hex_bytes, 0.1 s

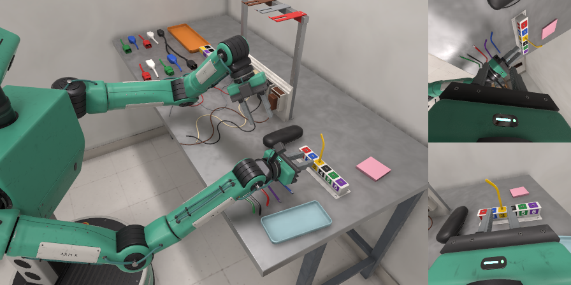R 254 699 699, 86 20 48, 49 0 -87, 32. L 120 590 772, 38 83 -40, 89 -45 -9, 49. Camera 783, -2 67 75, 100 3 0

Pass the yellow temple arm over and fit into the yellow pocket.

80D7FA7858287FD7F5B647FF8008008008008008DE
